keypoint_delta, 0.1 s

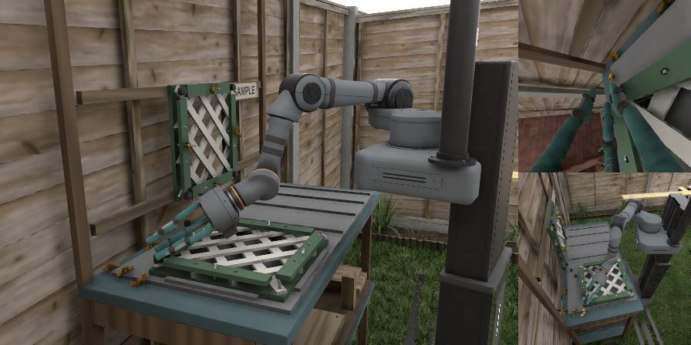R -244 399 971, -85 47 -23, 0 44 90, 33. Base. Camera 476, 0 22 98, 100 1 0

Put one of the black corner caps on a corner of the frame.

R500500500501497492501504507 B500500500
